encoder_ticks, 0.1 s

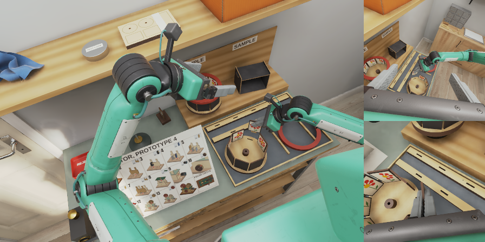R joints 13 44 -34 112 -131 56 -9, 539 -201 106, 43 46 -77, 73 -68 0, 3. L joints 61 24 -28 126 -97 89 14, 471 23 554, 20 -81 -56, -95 -30 9, 110. Torso joints 826. Base. Camera 112 181 958, 56 -10 -82, -35 -93 -13
2193,2552,1663,3326,561,2683,1943,3,2739,2326,1733,3487,949,3056,2205,110,826,0,0,2048

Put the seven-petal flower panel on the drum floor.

2164,2528,1658,3359,485,2694,2008,0,2739,2325,1733,3486,948,3056,2205,110,826,0,0,2048
